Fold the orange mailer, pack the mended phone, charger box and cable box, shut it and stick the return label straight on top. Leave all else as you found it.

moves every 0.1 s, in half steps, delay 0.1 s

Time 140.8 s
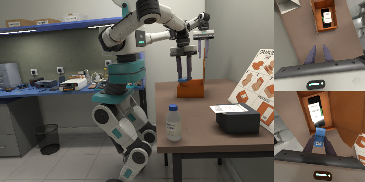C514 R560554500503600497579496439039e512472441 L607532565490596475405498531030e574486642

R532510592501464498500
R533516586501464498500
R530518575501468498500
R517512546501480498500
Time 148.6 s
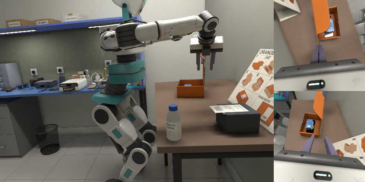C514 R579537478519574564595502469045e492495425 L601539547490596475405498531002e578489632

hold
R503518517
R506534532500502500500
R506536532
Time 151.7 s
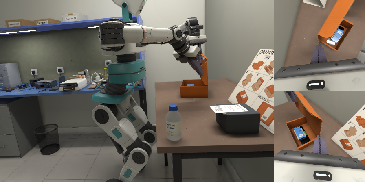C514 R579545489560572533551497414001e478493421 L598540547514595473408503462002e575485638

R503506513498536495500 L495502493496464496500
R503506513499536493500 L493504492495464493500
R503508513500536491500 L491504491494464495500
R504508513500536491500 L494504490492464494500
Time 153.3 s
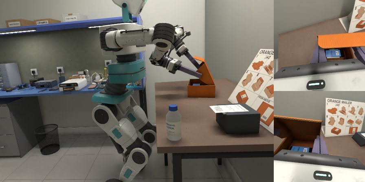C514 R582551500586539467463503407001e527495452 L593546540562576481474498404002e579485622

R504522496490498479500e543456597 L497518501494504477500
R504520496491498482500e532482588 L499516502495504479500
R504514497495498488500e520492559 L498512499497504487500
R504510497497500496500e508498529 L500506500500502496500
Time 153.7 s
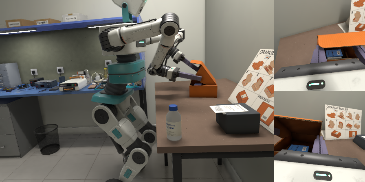C514 R582554500592521467465503406001e537484473 L592550541575562477472498404002e580490619

hold
hold
R500500500500500500500
hold
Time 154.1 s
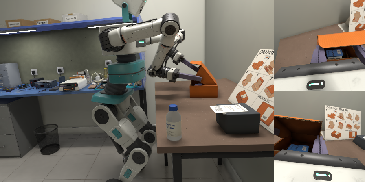C514 R582554500592520466465503406001e538484477 L593550541575561476471498404002e580491619

hold
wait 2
R500500500500500500500
hold
hold
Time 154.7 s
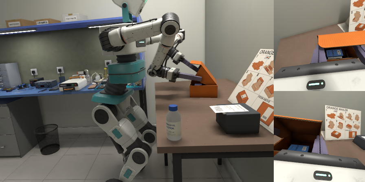C514 R582554500592521466465502406001e538483477 L593550541575562476471498404002e580491619

hold
R500500500500500500516
hold
hold
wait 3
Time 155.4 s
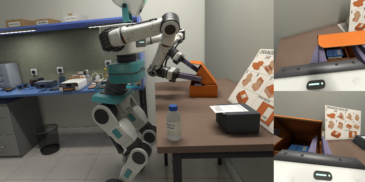C514 R582554500592521466465502406017e538483477 L592550541575562476471498404002e580491619

L500500500498500499500
hold
R490498502
R464494509
R440492517e513486560
R447494498500506500500e512464589
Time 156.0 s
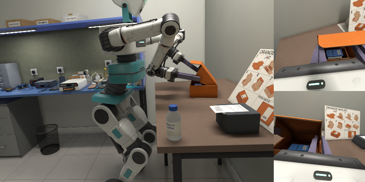C514 R579553501592521466465502406017e538484477 L592550541575562476471498404002e580491619

R470496470498516499500e505470558
R484498452498524499500e500486522
R486500451499524502500e498490504
R500494446498512517500e482446469 L499504502498502495500
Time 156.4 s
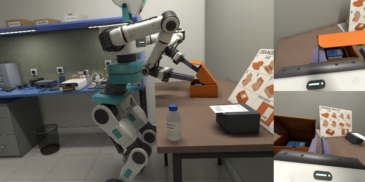C514 R570553496588520457456502410017e540479490 L592550541575562476471498404002e580491619

R518486437496498538500e450390421 L499510502497504487500
R523480436496490549500e418376383 L496514503495504482500
R523478445497486552500e392396368 L495514502495502484500e502510479
R521476466496478549500e387426381 L493514501494500486500e502494465
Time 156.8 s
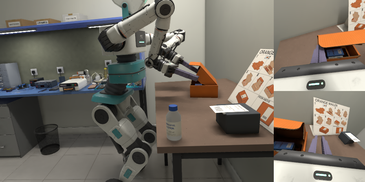C514 R573550483580539455455488411017e530460474 L592552541579555473469499405002e580493618

R518474491494470544500e398452409 L493514501494500486500e501480453
R516472512492464538500e414474430 L494516499494500486500e495466433
R513472527492458534500e429488449 L496516500494500486500e489452414
R512470535491456531500e443490463 L499510502496500489500e488460434
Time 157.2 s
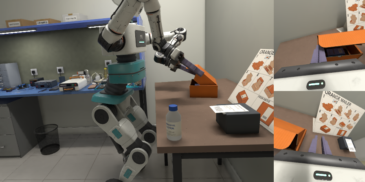C514 R577545479571561465476474406017e507448453 L591555541585545471468499405002e580489607

R511468537490456533534e460496473 Le494482472
R512468539490456533500e475504479
R510470538491456531500e491512482
R506476537491456531500e506520487
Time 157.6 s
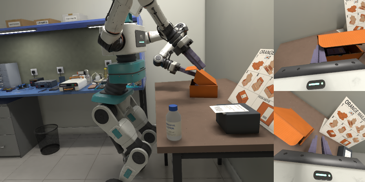C514 R580537487561578485520467408023e498447447 L591557542587539470468499405002e578484598

R505480540492456534500e520516501
R502486550498454530500
R497494561507452526500
R495500564510452525500
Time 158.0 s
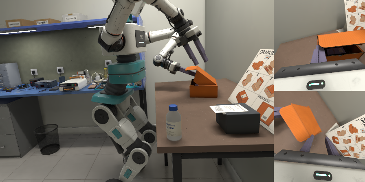C514 R581532497543590499556472422051e501450446 L591557542587539470468499405002e578484598

R494504566510452525500
R492508565512454526500
R491508563513454524500 L500500500
R494520553511460519500
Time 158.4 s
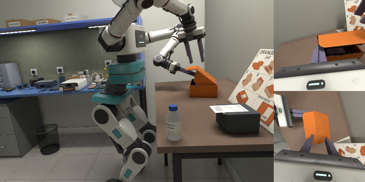C514 R579532511521596519584492446051e511458448 L591556542587539470468499405002e578484598

R496538540506472514500
R496534525504484509500
R497516510
R499504502500498500500
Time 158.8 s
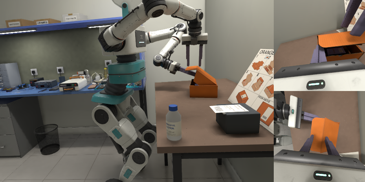C514 R578538521505596527594505466051e520465452 L591556542587539470468499405002e578484598

hold
hold
hold
R501512498
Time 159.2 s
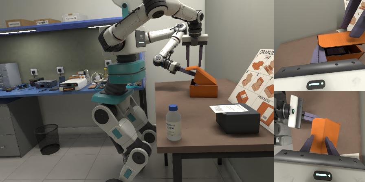C514 R578539521504596527594505467051e520466452 L591556542587539470468499405002e579484598

R501522498 L500500500500500500516
R501516498
hold
hold
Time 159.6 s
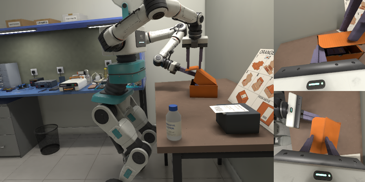C514 R578542521504596528594505467052e520467452 L591556542587539470468499405002e579484599

hold
hold
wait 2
L496498503
L473486513
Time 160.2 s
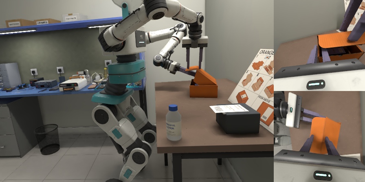C514 R578542521504596528594505467052e520467452 L590556542587539470468499405018e579484598

L454476526500498500500
L472484538500490500500e499506493
L503496544500482500500e499500497
L517500546501478498500e501504503
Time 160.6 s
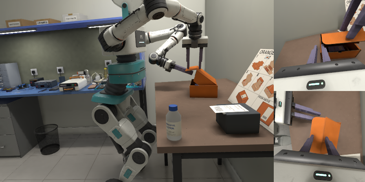C514 R578542521504596528594505467052e520467452 L584553548588539475473498404018e578485598

L526500546502480501500e504498524
L551506550507494513500e502456586
L578510550512510526500e488418655
L584512533512520535500e468434690
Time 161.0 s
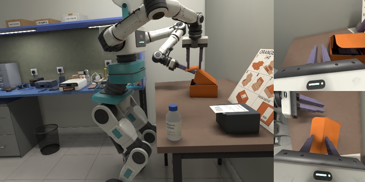C514 R578542521504596528594505467052e520467452 L594554559587546484481501402018e579481606

L581510509507524539540e454476678
L573508469502524541540e464504616
L567504433496522543540e488514543
R497506501498500495500 L562502415495522547540e505504489
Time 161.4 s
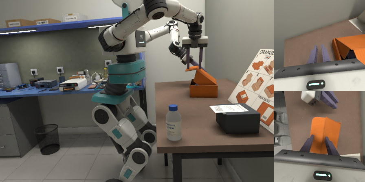C514 R578542521504596527594505467052e520467452 L611556558567570474465497406018e572473641

R494514504496500489500 L558500410493522546540e518506460
R492516503497500487500 L545504404494518544540e528520436
R492514503496500489500e488486496 L528516400497514546534e532532409
R495510502496500494500 L495532397500508545500e530538390
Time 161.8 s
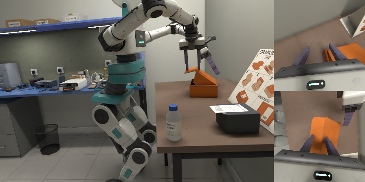C514 R577544521512596525594497467052e519466450 L623557538535586463457480412096e575476633

R497504501 L466544403505502540500
L452554416505500534500
R498502499502500501500 L453556432504500529500
L469540460503500517500
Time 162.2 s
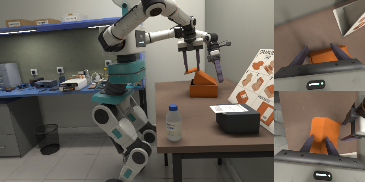C514 R577545521514596524594494467052e518464451 L617566518508593465463470412100e580485610

L486518484501500507500
R500500500 L496504496
hold
hold
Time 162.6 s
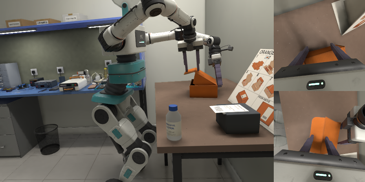C514 R576545521514596524594495467052e518464450 L614570515502594466465469412100e580490603

hold
R502504501497500492500 L495500502
R503508499493500483500 L489500504
R504508497493500479500 L492500503
R506508496493500479500 L496500500502500501500
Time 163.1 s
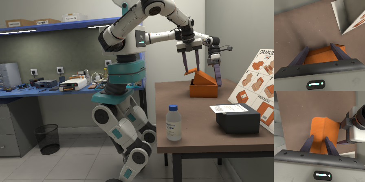C514 R577546521520596522594488467052e517462451 L613570515502594466464469412100e580489604

R512512495494500481500
R516516495495500484500
R523516494498500495500
R528516489501500507500
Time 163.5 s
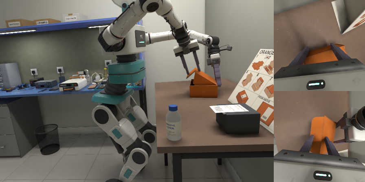C514 R579548520534592518591473468052e515460451 L613570515502594466465469412100e580489604

R532516489505500521500
R530514488511500528500
R521512493510500521500 L496502500
R513510496504500509500
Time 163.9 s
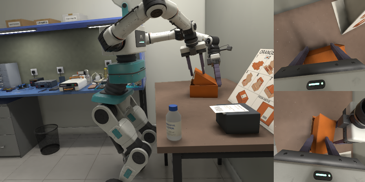C514 R584551519521595522594487467052e520466452 L613570515503594466465469411100e580489604

R505514498498500495500
R500522500493500483500e492480503
R496518500491502478500
R495514502493500479500
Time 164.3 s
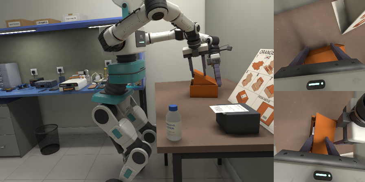C514 R585554518522595521593485467052e520467452 L613570515503594466465469411100e580489604

R497510501496500487500
R500504500498500495500
hold
hold
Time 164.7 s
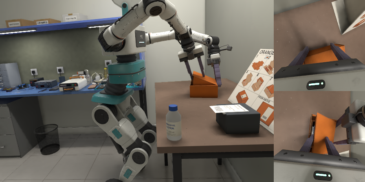C514 R584556519532593518591474468052e519463453 L613570515502594466465469411100e580489604

R500506500498500495540
R495508502497500492540
R477510511498500495540
R462512519500500500540
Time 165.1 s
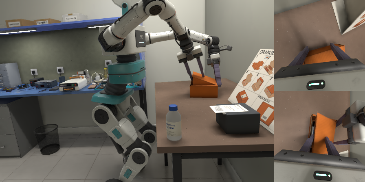C514 R583556519535592517590471468052e519462453 L613570515502594466465469412100e580489604

R471508514500500500531
R488506505
R495516502
R492530503
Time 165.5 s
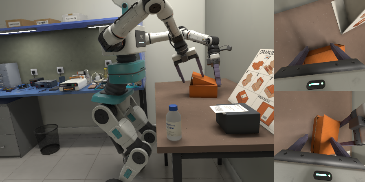C514 R578558521536592517590470468100e518461453 L612570515502594466465469412100e580489604

R492536503
R497532501e511510505
R500524500
R500518500 L500496500
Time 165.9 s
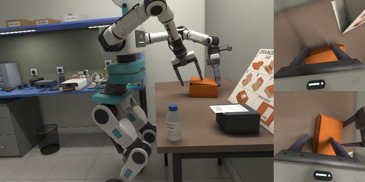C514 R576563522537592516590470468100e520463454 L612570515502594466465469412100e580489604

R500512500 L505468498
R501502498 L512434495
R501476498 L516418495
R500450500 L513426496
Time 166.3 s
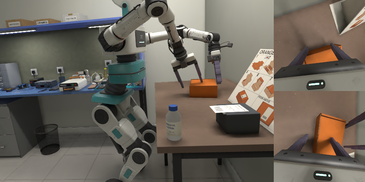C514 R576566522536592517590470468100e521464455 L613565515502594467465469412100e579486604

R499440502 L508454497
R500444500
R502466501 L500500500
R500488500
